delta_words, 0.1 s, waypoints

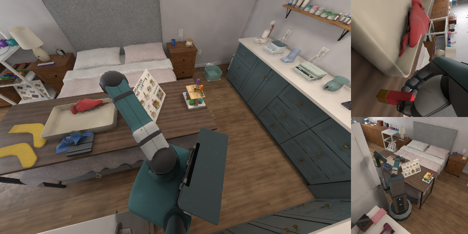R -479 721 710, 18 80 58, -98 7 20, 15, tips 14 30 124, 22 60 126, 4 61 125. Base. Head -70 55. Camera 1648, 0 82 57, 100 0 0

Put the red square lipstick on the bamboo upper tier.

R right 1 up 47 near 9 tipaway 0 close 15t501508498i499493498m500498499 B500500500 E505502
